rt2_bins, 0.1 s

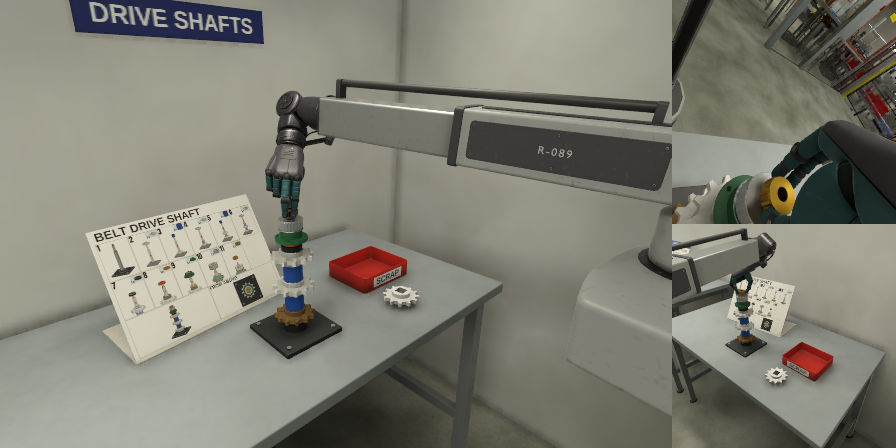R 672 310 306, 5 11 -99, -84 54 2, 28, tips 15 27 121, 24 69 123, 6 70 123, -8 29 64, -17 32 56. Base. Camera -82 680 560, 79 -51 -33, -55 -84 -1

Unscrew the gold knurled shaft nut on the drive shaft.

0 128 128 128 127 128 127 215 128 122 130 128 132 129 128 132 129 128 128 129 128 128 128 128 128 128
